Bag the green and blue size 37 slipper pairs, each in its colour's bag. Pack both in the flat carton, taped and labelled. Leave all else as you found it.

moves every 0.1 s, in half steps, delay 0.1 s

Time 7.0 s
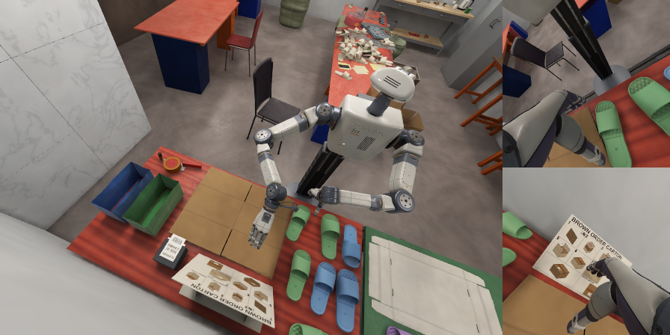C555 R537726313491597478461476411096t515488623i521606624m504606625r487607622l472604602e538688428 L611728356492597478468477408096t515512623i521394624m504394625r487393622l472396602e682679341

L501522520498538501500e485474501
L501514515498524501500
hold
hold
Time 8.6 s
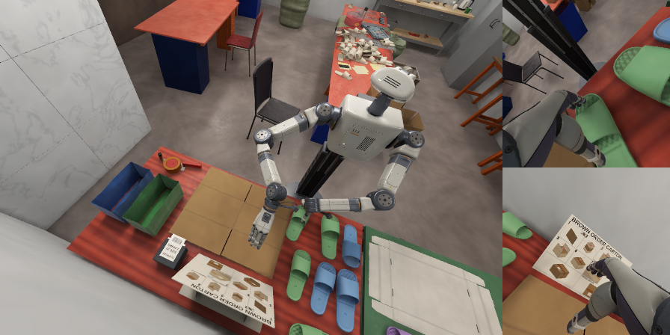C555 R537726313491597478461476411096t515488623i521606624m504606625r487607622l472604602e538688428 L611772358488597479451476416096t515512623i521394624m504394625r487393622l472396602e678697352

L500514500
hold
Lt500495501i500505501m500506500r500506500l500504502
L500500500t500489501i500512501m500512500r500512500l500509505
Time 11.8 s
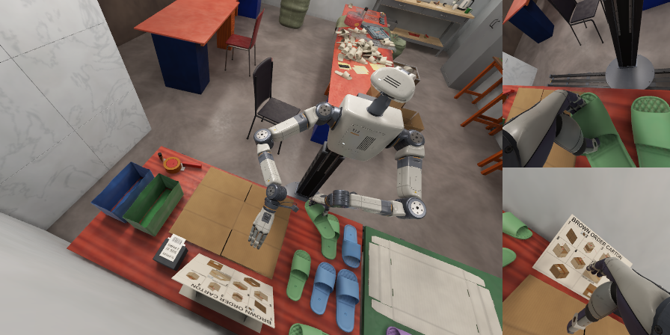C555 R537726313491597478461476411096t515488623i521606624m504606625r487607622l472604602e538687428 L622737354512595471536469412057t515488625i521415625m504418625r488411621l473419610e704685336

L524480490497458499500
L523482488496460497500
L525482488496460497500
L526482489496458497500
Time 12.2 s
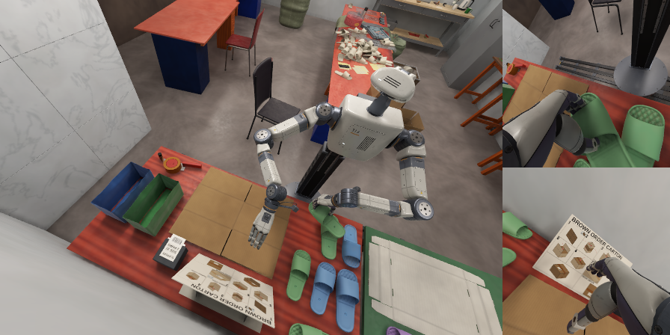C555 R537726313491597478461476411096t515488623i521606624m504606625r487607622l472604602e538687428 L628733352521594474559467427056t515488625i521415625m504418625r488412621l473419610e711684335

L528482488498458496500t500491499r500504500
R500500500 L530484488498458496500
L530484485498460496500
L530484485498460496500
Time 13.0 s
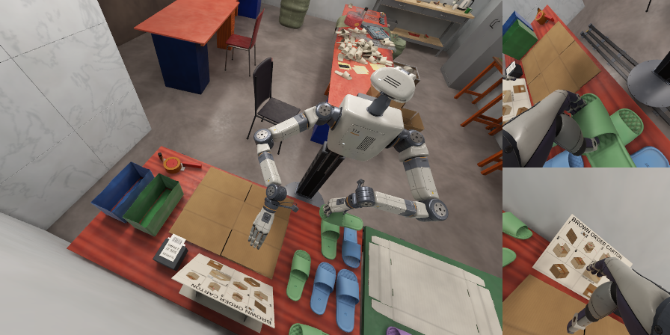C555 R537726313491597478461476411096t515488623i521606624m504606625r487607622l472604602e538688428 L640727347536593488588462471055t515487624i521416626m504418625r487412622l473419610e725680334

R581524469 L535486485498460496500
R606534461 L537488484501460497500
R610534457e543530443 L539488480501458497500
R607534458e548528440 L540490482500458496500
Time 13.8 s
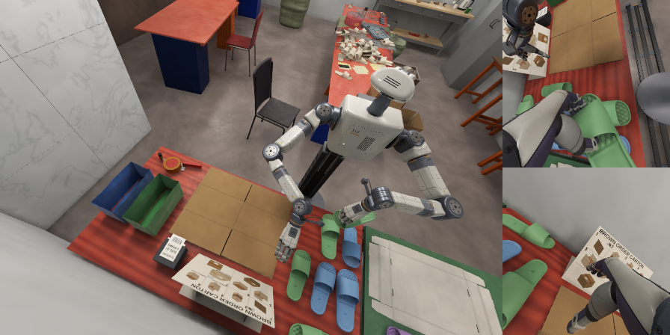C555 R574738299490597478461476411096t515488623i521606624m504606625r487607622l472604602e556699407 L655722342541591510588458523054t515486624i521417626m504418625r487413622l473419610e740677336

R609534459e573522444 L544492480501458497500
R609534459e578520446 L547492481503458496500
R601530461e578514450 L547492481503458496500
R565520474 L547492481503460496500
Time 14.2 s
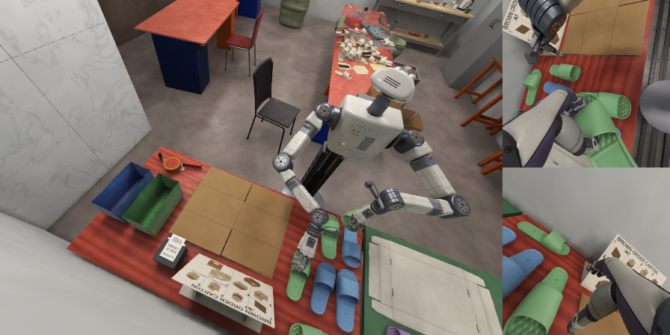C555 R595744291490597478462476411096t515488623i521606624m504606625r487607622l472604602e571703396 L664720338538590523577456546052t516486624i521418625m504420625r487414622l473421609e748676338

R526508489 L548492480501460497500
R500502500 L548492480501460497500
L544492480503462496500
L530496488503474496500t499491499i500508500r501504500
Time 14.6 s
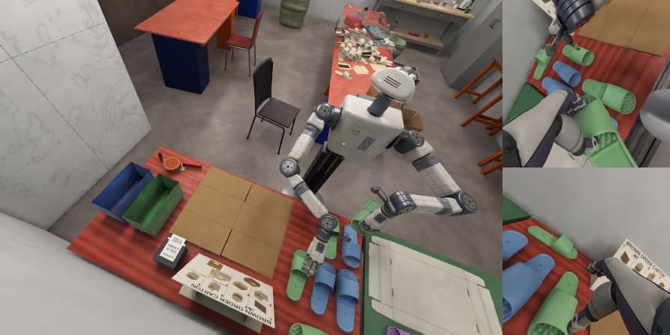C555 R601746288490597478462476411096t515488623i521606624m504606625r487607622l472604602e574703394 L673719335531589533561455565051t516485624i521418625m504420625r487414622l473421609e757674342

hold
hold
hold
hold
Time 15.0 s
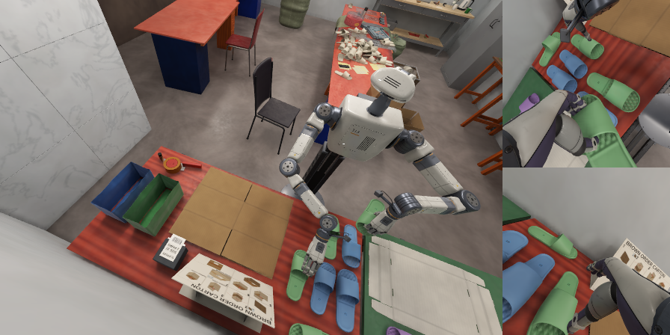C555 R601746288490597478462476411096t515488623i521606624m504606625r487607622l472604602e574703394 L676718334529588537555453569051t515485624i521418625m504420625r488415622l473421609e758674342

hold
R501534502500502500500 L521498492500484500500
R501570502 L541496484502468499500
R502590504500504500500 L556494479502458499500
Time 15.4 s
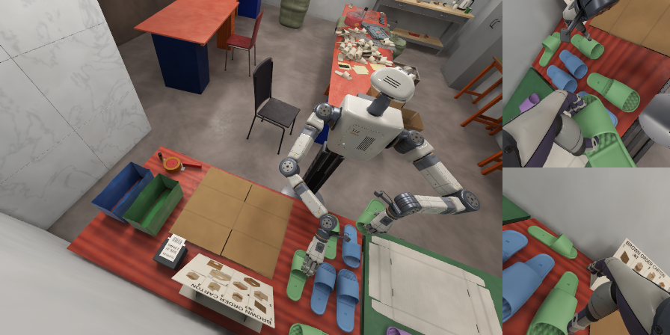C555 R600750289490597478461476411096t515488623i521606624m504606625r487607622l472604602e576705395 L678718333527588538550453573051t515485624i521419625m504420625r488415622l473421609e761673344

R503580501 L558494478502458499500
R500568500e523518502 L558496478504458498500
R500560500e520512499 L556498479504458498500
R497554499e520510499 L556498479504458498500
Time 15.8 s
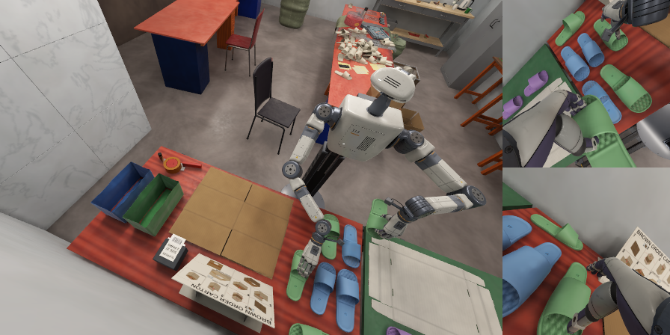C555 R601765289490597478460476412096t515488623i521606624m504606625r487607622l472604602e581709396 L689717329515587546527451583051t515485624i521419625m504420625r488415622l473421609e769671349

R501550502e522512500 L558496478504460500500
R501532502e516508501 L560496477504460500500
Rt500505501i500495501m500494500r500494500l500496502e507504501 L561498479503458501500
Rt500512501i500488501m500488500r500488500l500491505 L561500479502458499500
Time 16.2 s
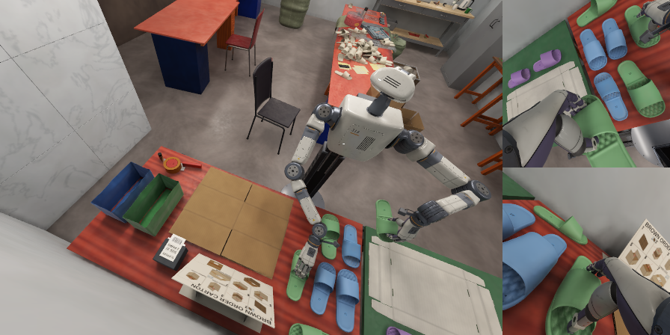C555 R601774289490597478460476412096t515488623i521606624m504606625r487607622l472604602e584711396 L700717325502586551503449586050t515485624i521419625m504420625r488415622l473421609e777669356

R500492500t500512501i500486501m500488500r500488500l500492504 L563500478502458499500
R499460498t500513500i500488500m500488500r500488500l500494503 L563500478504460498500
R499422498t500512500i500489500m500488500r500488500l501492503 L564500477504460500500t501492500i500506500r500503500
R499396498t500512500i500489500m500488500r500488500l501492503e458470496 L565500479503460501500m500500501
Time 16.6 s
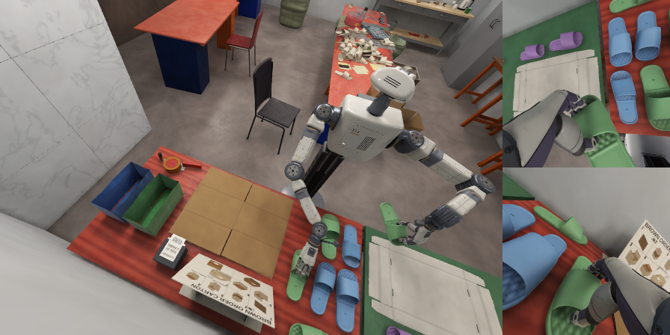C555 R601766289490597478460476412069t515505624i521588626m504589625r488589622l472594607e581710396 L713717320485585551476447581050t515485624i521419625m504420625r488415622l473421609e784666363

R501392502t500503500i500499500m500499500r500494500l500491502e459466494 L564500480503462501500
R500392504502496499500t500507500i500498500m500499500r500495500l500492501e461462493 L540500487503474501500t500493499
R501394506504492498500t499500500m500499500r500497500l500494500e462462495 L517500494
R499396512507486496500t500505500i500495500m500496500e460458495
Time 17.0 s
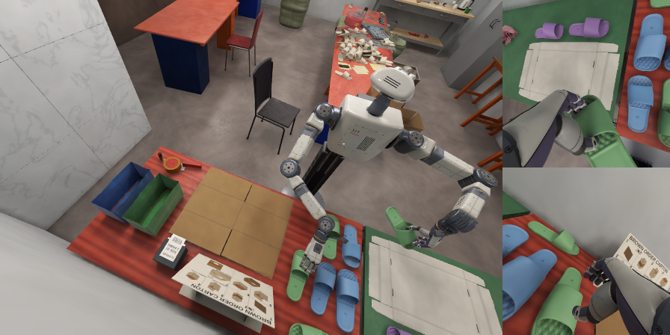C555 R601748289490597478461476411058t515512624i521584626m504586625r488582622l473584610e573703395 L721717317475584548462446575051t516485624i521418626m504420626r488415622l473421609e787664367

R501396515510482497500t500502500m500496500e460454495 Lt500494500
R503394519513476496500i500499500m500499500 Li500506499
R504402521513476496500t500507500i500497500m500498500 L500500500
R502436513509482496500t500502500i500498500m500499500 Li500505500
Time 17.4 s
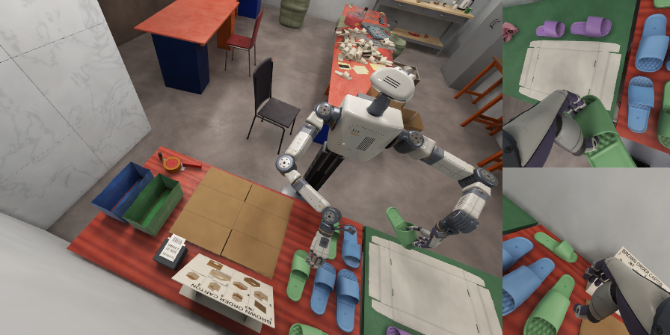C555 R601727293495599484473483405052t515514624i521580626m504582625r488580622l473582610e565694394 L721717317475584548462446575051t515486624i521419625m504420626r488415622l473421609e787665367

R503474505504492498500t500506499i500495499m500497499
Rt500497500i500501500m500498500
R499500498m500499500
hold
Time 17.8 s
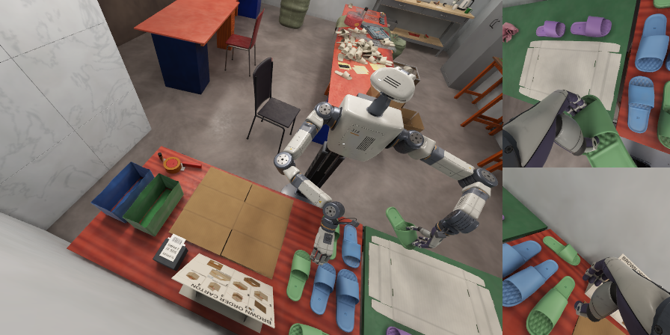C555 R602722294497599486478486404046t515518624i521578625m504579625r488580622l473582610e564692394 L721717317475584548462446575052t516486624i521418626m504420626r488415622l473421609e787665367

R499508498498502501500t500487500i500511500m500510500r500510500l500510499 Lt500492499i500506499m500500499
R498524496498506501500t500477500i500522500m500522500r500521500l499519495
R499540494496508502500t501477499i500522499m500523500r500525500l500519493
R498546492496508502500t500483498m500518500l500513494 Lt500492500i500506500
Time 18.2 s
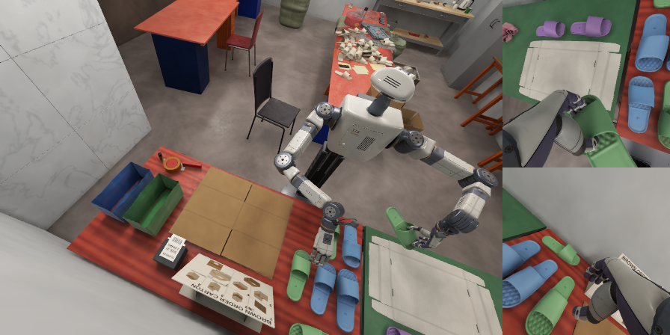C555 R601724293496599486475485404080t515500625i521595626m504594626r488595622l472595607e566694394 L721717317475584548462446575051t516485624i521419625m504420625r488415622l473421609e787665367

R500544491496508500500t500492498i500507498
R498542492496508500500
R499542494496510502500 Lt500491499i500507500
R499544494495510503500
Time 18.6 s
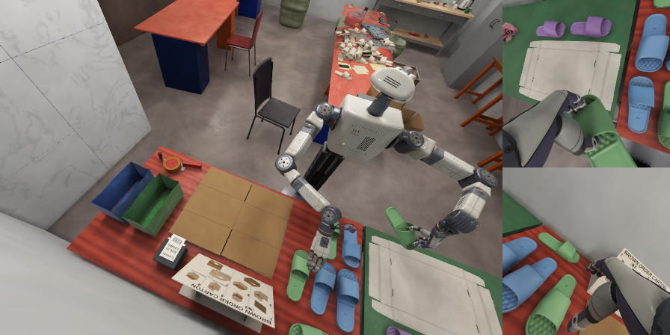C555 R601733292495598483470482406096t515488623i521605624m504606626r488607622l472604602e569698395 L721717317475584548462446575051t516486624i521418625m504420625r488415622l473421609e787665367

R500544491496508502500e515514499
R498542492496508502500e513512500
R498542492496508502500e515514499
R499546494496510502500e520520504
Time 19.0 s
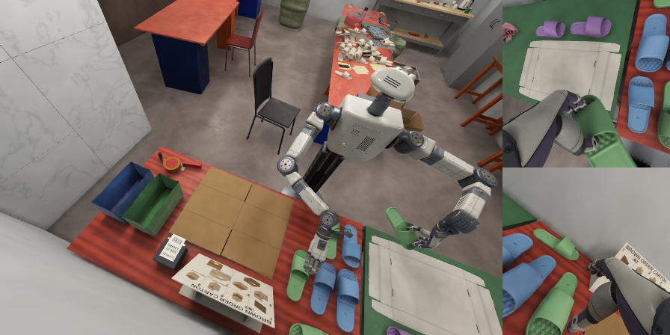C555 R601741290492598481465479409096t515488623i521606624m504606626r488607622l472604603e572701395 L721717317475584548462446575051t516485624i521418625m504420625r488415622l473421609e787665367

R498542492494508501500e521518501
R498542492494508501500e521516498
R499534494496506502500
R501518497498504501500
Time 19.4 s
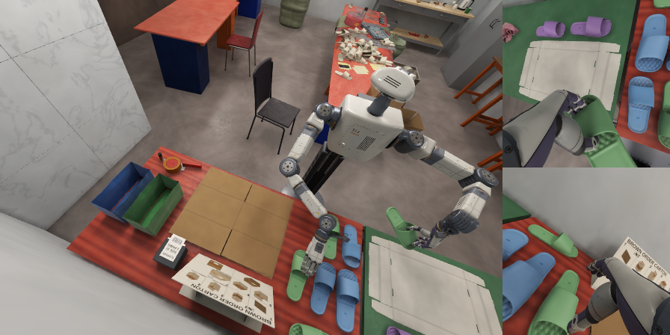C555 R600751288490597478460476412096t515488623i521606624m504606626r488607622l472604603e576704395 L721717317475584548462446575051t516485624i521418625m504420625r488415622l473421609e787664367

hold
hold
hold
hold
hold
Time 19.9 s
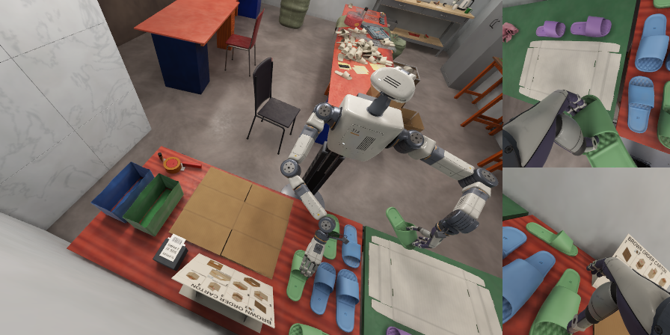C555 R600751288490597478459476412096t515488623i521606624m504606626r488607622l472604603e576705395 L721717317475584548462446575050t516485624i521418625m504420625r488415622l473421609e787664367

Lt499493499
hold
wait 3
Lt501493500i499506499
hold
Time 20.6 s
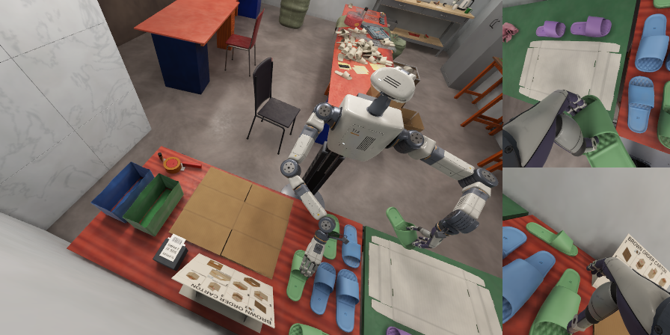C555 R600751288490597478459476412096t515488623i521606624m504606626r488607622l472604603e576705395 L721717317475584548462446575051t515485624i521419625m504420625r488415622l473421609e787664367

hold
Li500505500
hold
hold
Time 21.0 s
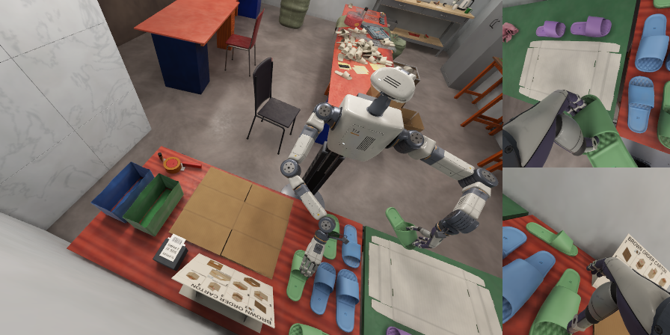C555 R600751288490597478459476412096t515488623i521606624m504606626r488607622l472604603e576705395 L721717317475584548462446575051t516485624i521419625m504420625r488415622l473421609e787664367

hold
Lt500490499i500508499m500502500r500503499l500502500
hold
hold
Lt499491499i500506500r500503500
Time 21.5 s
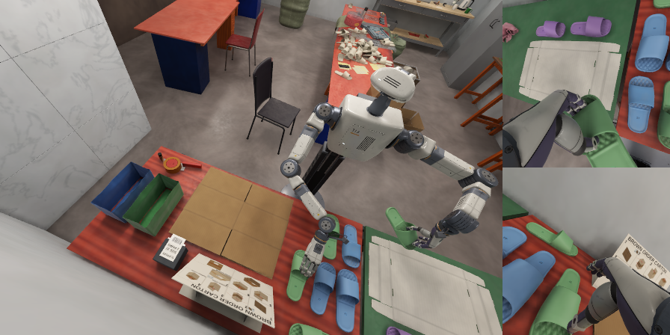C555 R600751288490597478459476412096t515488623i521606624m504606626r488607622l472604603e576705395 L721717317475584548462446575050t516485624i521419625m504422625r488415621l473423609e787664367

Lt499493499i500505500m500499500
Lt499494500
Lt500495500i500505500
Lr500502500
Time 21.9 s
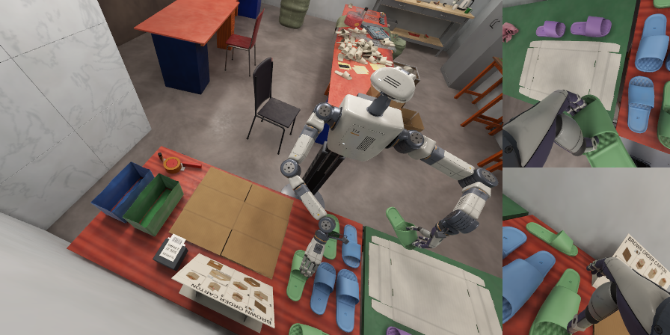C555 R600751288490597478459476412096t515488623i521606624m504606626r488607622l472604603e576705395 L721717317475584548462446575051t515486624i521419625m504421625r487415621l473423609e787664367

Lt500493500r500503500
Lt500492500i500506500
Lt500491499m500501500
Li500507500
hold
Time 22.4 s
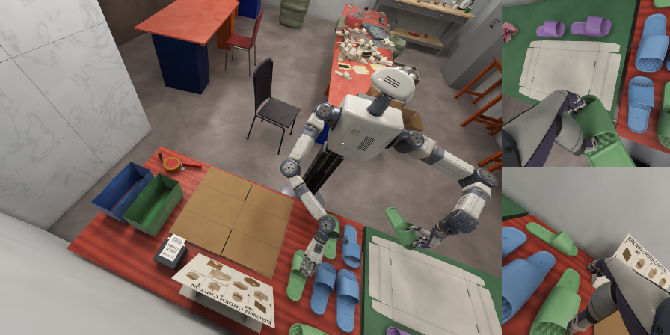C555 R600751288490597478459476412096t515488623i521606624m504606626r488607622l472604603e576705395 L721717317475584548462446575051t515485624i521419625m504421625r487415621l473423609e787664367

hold
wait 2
Lt500493500i500506500
hold
Lt500494500m500500501
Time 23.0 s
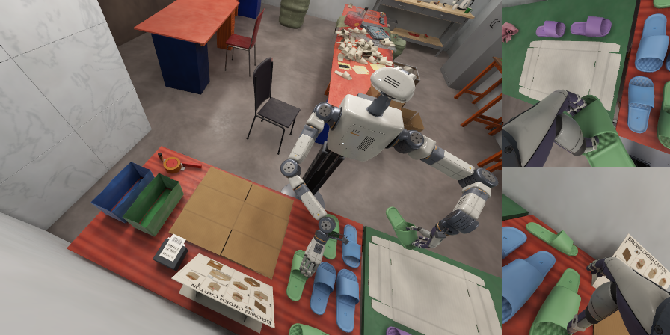C555 R600751288490597478459476412096t515488623i521606624m504606626r488607622l472604603e576705395 L721717317475584548462446575051t515486624i521419626m504421625r487415621l473423609e787664367

hold
R500512500
R501548502
R502580504 Li500505499
R502584504 Lt500494500
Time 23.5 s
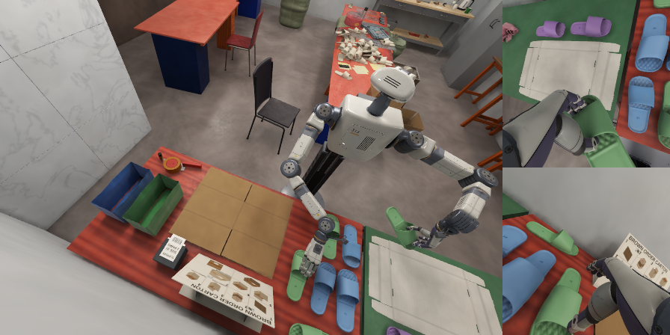C555 R600757288490597478459476412096t515488623i521606624m504606626r488607622l472604603e579708395 L721717317475584548462446575051t515486624i521419626m504421626r487415621l473423609e787664367

R501568502 Li500504500m500499500r501502500
R501562502 Lt500495500
R501554502
R500532500 Lt501493499i499506499m500500499
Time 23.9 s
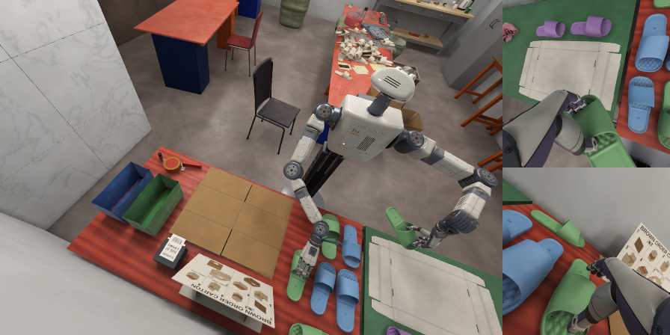C555 R601771289490597478459476412096t515488623i521606624m504606626r488607622l472604603e584711396 L721717317475584548462446575052t515486625i521418626m504420626r488415621l473423609e787664367

Lt501491499i499507499m500501499
R500500500 Lt501490499r500503500
Rt500504501i500497501m500498500r500498500l500498501
Rt500517501i500483501m500488499r500488500l500491505
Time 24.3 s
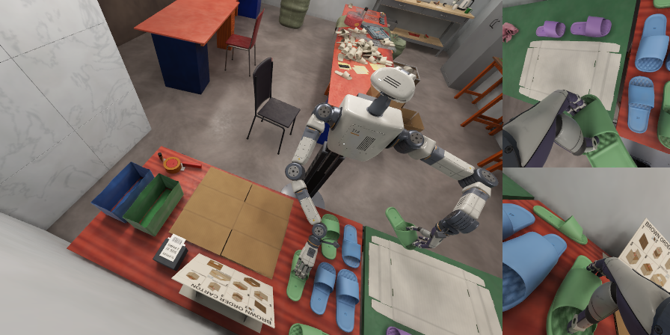C555 R601774289490597478459476412096t515488623i521606624m504606626r488607622l472604603e584712396 L721717317475584548462446575050t516485624i520419625m504421625r488415621l473423609e787664367

Rl500490505 Lt500492499
Rt500513500m500489500r500489500l500490504
Rt500512500i500502500m500487500r500489500l500490503
Rt500501500m500488500r500489500l500490502 Lt500493500i500505500
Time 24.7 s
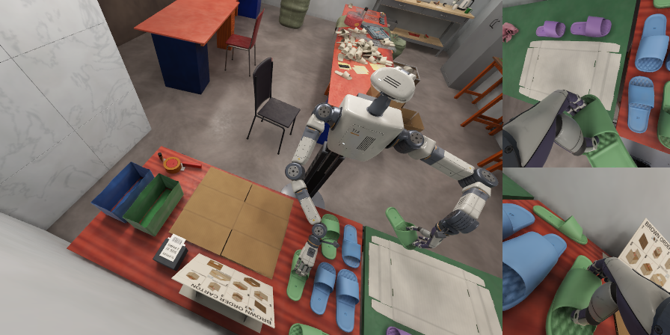C555 R601774289490597478459476412072t515504624i521590625m504594625r488594622l473592608e584712396 L721717317475584548462446575050t516485624i520419625m504421625r488416622l473423609e787664367

Rm500488500r500489500 Lt500494500
Rt500506500i500494500m500504500r500500499l500501500
Rt500513500i500491500m500505500r500499500l500503500
Rt500517500i500490500m500505500r500499500 Lt500493500i500506500
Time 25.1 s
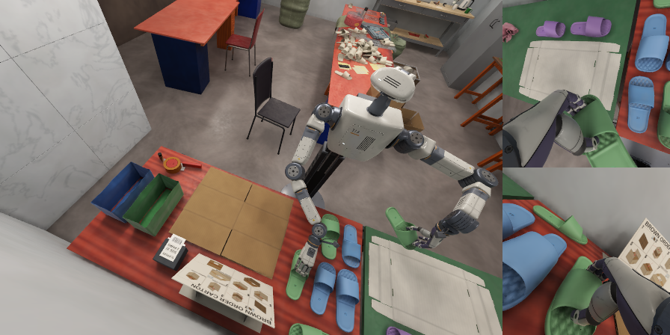C555 R600774289490597478459476412068t516505624i521591625m504585625r487588622l473586610e584712396 L721717317475584548462446575051t515486624i520419625m504421625r488416622l473423609e787664367

R500498500
R500470500m500499500l500499500e482486495 Lt500492499
R500430500 Lt500491499
R499400498500498500500 Li500507499
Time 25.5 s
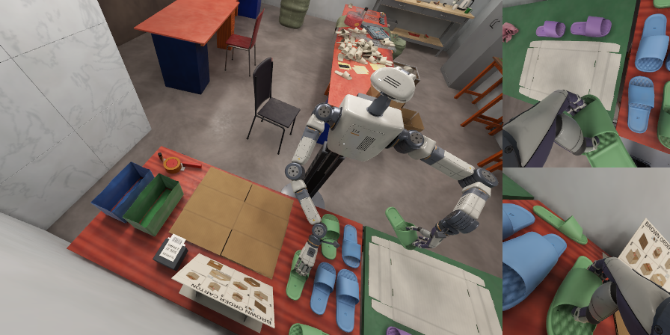C555 R601770289490597478459476412064t516509624i521589625m504587625r487588622l473587610e581710396 L721717317475584548462446575051t515485624i521419625m504421625r488416622l473423609e787664367

R500394500502498499500
R501392502502496499500 Lt500493499
R501392506504494500500e462462492 Li501505500
R501394511506488499500e458456492
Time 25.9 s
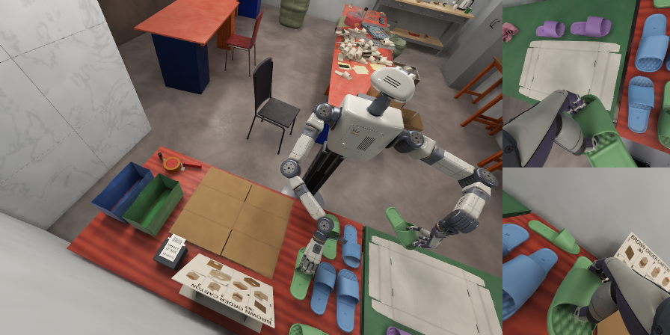C555 R601749289491597478461476411063t516510625i521589625m504587625r487588622l473586610e574704395 L721717317475584548462446575050t516485624i521419625m504421625r488416622l473423609e787664367

R503394514510482497500e459452494 Lt499494500
R502396517512478496500e461452497
R501398520513476496500e462448496
R504424516509480496500 Lt500493500
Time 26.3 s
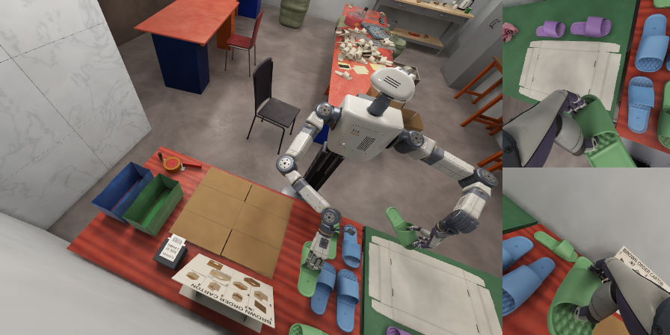C555 R601729292494598484472483406062t516511625i521588625m504587625r487588622l473586610e566694394 L721717317475584548462446575051t515486624i522419625m504421625r488416622l473423609e787665367

R502464508505490497500
Li499506500
Lt501492499
hold
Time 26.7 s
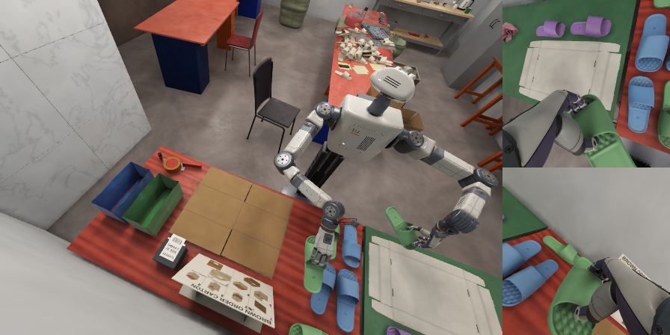C555 R602722294497599487478487403061t516511625i521588625m504587625r487588622l473586610e565692394 L721717317475584548462446575051t515486624i521419625m504421625r488416622l473423609e787665367

Lt501491499
B500496500
Rt499510499i500492500m500498500r501496500l500499500 B500490499
Rl500498500 Lt500493500 B500483498
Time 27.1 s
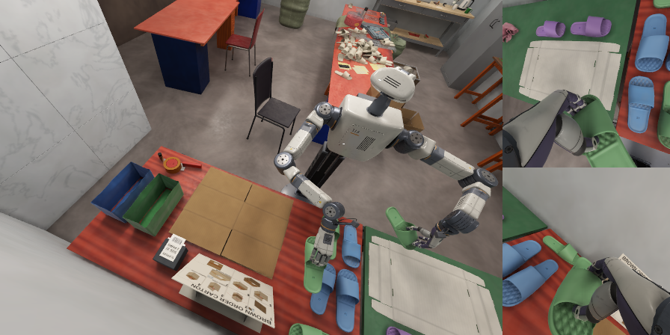C555 R601722294497599487478486403060t516512625i521587625m504587625r487588622l473586610e563692394 L720717317475584548462446575050t516485624i521419625m504421625r488416622l473423609e786665368

R495500503 B500477497
B500471497
B500464496
B500459496
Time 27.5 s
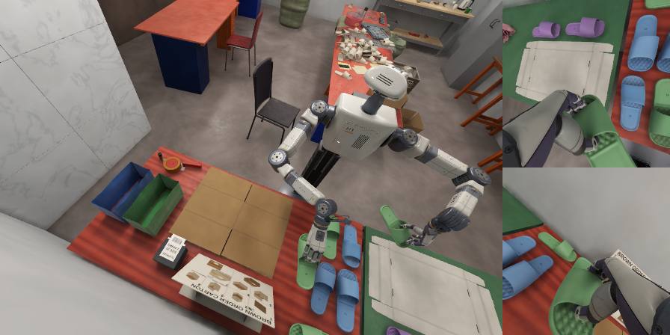C555 R590722298497599487477486404059t515512624i521586625m504585625r488587622l473584610e552692399 L710717320476584549463446575051t516486624i521419625m504421625r488416622l473423609e774665371

B500454495
Rt501510499m500499500r500496500 B500449495
B501443494
B501439494
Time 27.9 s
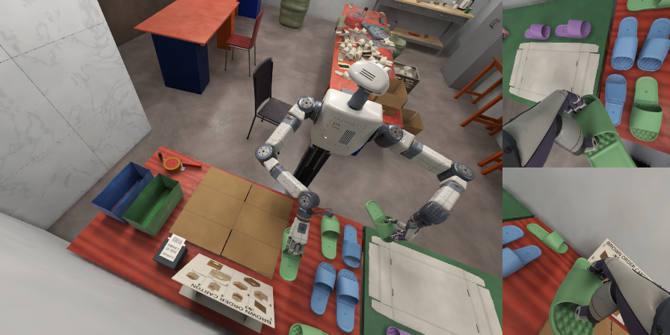C555 R567722307496599487475486404057t516513624i521586625m504585625r488587622l473584610e532692408 L687717328476584549464446576051t516486624i521419625m504421625r488416622l473423609e754665376

B501435493
B502431492
B502429492
B502427492
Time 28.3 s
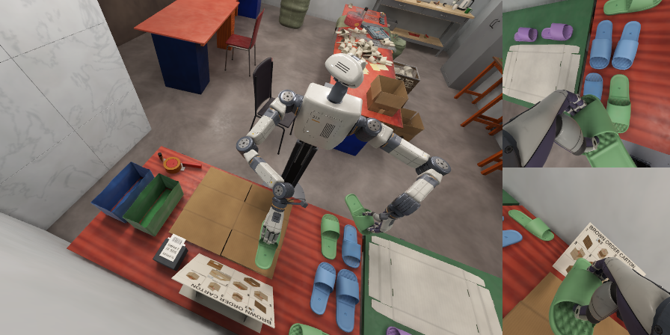C555 R541722317496599487473486405057t516513624i521585625m504584625r488586622l473584610e505692420 L662717335478584549465446576051t516486624i521419625m504421625r488416622l473423609e726665384

B503424492
B504424492
B504422492
B504422492
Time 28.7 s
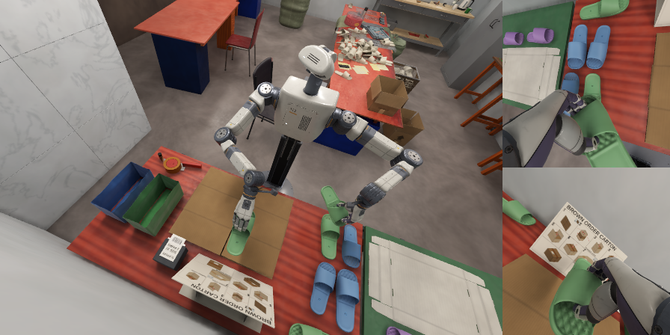C555 R505722332496599487471486405056t516513624i521585625m504584625r488586622l473584610e474692434 L625717347479584550467446577051t516486624i521419625m504421625r488416622l473423609e695665392

B505423492
B506423492
B506425492
Rt500511499i500493500m500498500r500496500l500499500 B506426492
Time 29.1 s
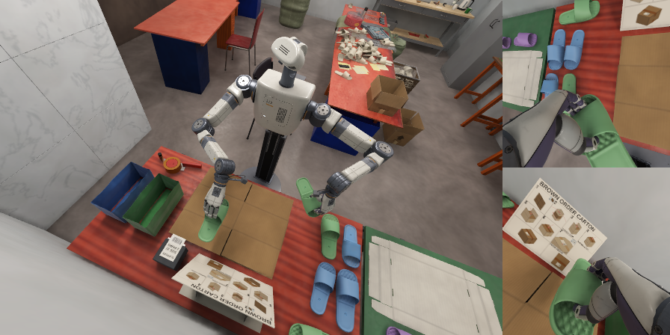C555 R475722344496599487469486406056t516513624i521585625m504584625r488586622l473584610e444692448 L597717356480584550469446578051t516486624i521419625m504421625r488416622l473423609e663665401

Rl500497500 B506429492
B506431492
B506435493
B506439494
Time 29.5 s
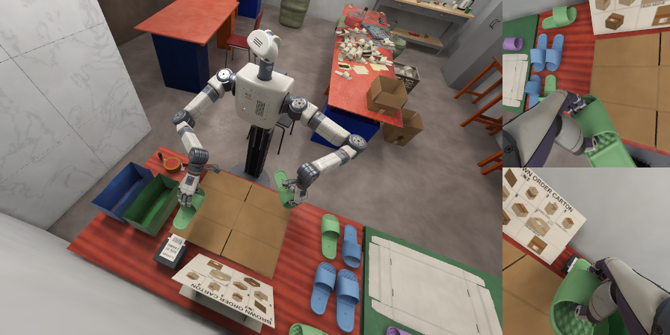C555 R445722356496599487467486407055t516514624i521584625m504583625r488585622l473581610e416692461 L566717366481584551471446579051t516486624i521419625m504421625r488416622l473423609e634665409

B506444494
B506449494
B506453495
B505458496
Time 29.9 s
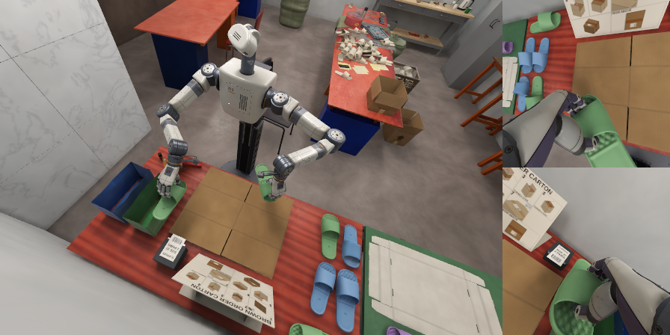C555 R421722366495599487465486407054t516514624i521584625m504583625r488585622l473581610e395692470 L543717373482584551472446579051t516486624i521419625m504421625r488416622l473423609e612665415

B504465496
B504470496
B503477497
B502482499
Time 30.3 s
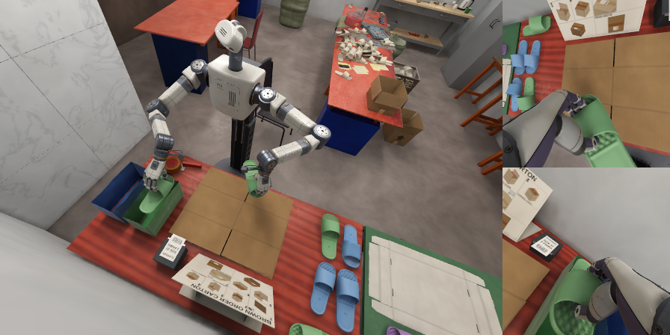C555 R406722372495599487464486408054t516514624i521584625m504583625r488585622l473581610e382692476 L528717378483584551473446580051t516486624i521419625m504421625r488416622l473423609e599665419

B502489499
hold
hold
hold
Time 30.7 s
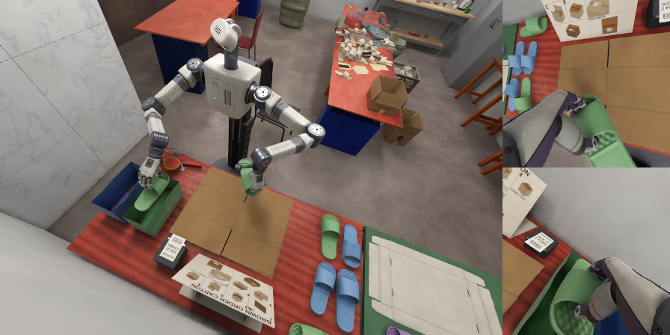C555 R402722373495599487464486408054t516514624i521584625m504583625r488585622l473581610e380692477 L523717379483584551473446580051t516486624i521419625m504421625r488416622l473423609e596665419

hold
hold
hold
hold
